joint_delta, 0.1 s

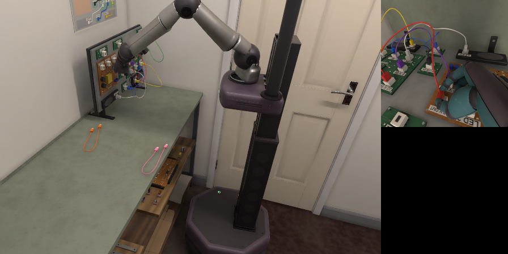R joints -24 54 -25 81 -52 32 -80, 706 -97 1145, 67 -74 -2, -8 -4 -100, 5, tips 16 33 124, 19 60 126, 6 45 62, -10 43 56, -22 42 51. Torso joints 865. Base. Camera 120 1258 1667, 11 -84 -53, -98 -17 7

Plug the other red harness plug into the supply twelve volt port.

R502501501497501501498501t500498500i497502500m500500500r500500500l501499501 B500500500
